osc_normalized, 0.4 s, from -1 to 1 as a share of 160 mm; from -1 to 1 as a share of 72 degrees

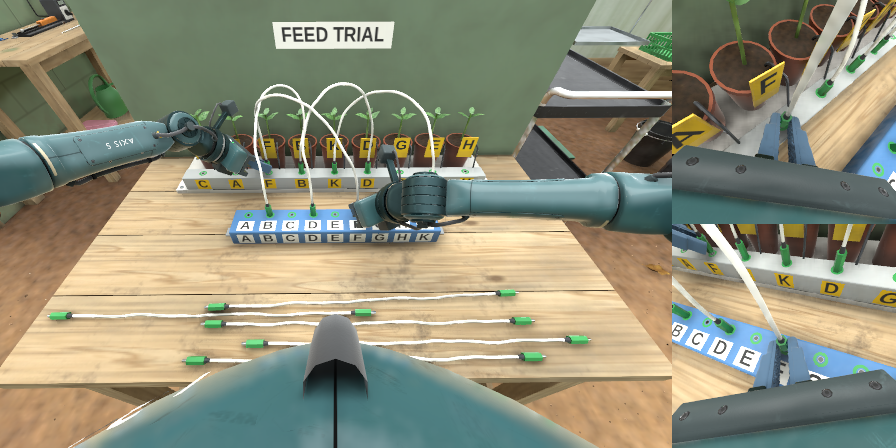R 528 -52 66, 61 36 -70, 51 -86 0, 12. L 667 175 76, 47 -54 -70, -76 -65 -1, 12. Base. Head 0 48. Camera 106 -1 482, 67 0 -74, 0 -100 0

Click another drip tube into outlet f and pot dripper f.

[-0.014, -0.010, -0.132, -0.023, 0.038, -0.002, 0.99, -0.019, 0.018, -0.145, 0.027, 0.023, 0.002, 0.99, 0.000, 0.000, 0.000, 0.000, 0.000]
